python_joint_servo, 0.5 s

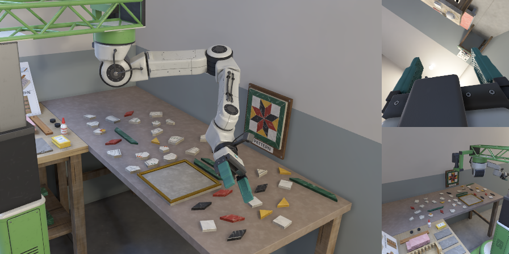R joints 33 98 105 106 -20 -17 54, 305 -627 289, -47 -81 -36, 72 -12 -69, 94. Torso joints 502. Base. Camera -487 -1238 897, 64 66 -40, 73 -68 5
arm.servo_j([0.582, 1.702, 1.838, 1.851, -0.349, -0.298, 0.939])
arm.gripper.move(0.094)
torso.move(0.502)
base.move(0.000, 0.000, 0.000)

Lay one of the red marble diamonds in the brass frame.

arm.servo_j([0.502, 1.646, 1.843, 1.732, -0.869, -0.734, 1.176])
